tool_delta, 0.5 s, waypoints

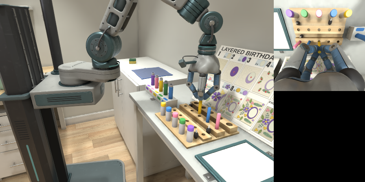R 241 285 637, 0 100 0, 42 0 91, 6, tips 0 -12 157, 12 0 157, 0 13 158, -13 0 157. Base. Camera 406, -1 38 92, 100 3 0

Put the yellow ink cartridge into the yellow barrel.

R563550429500500500494t500512494i483500490m500480488r517500490 B500500500
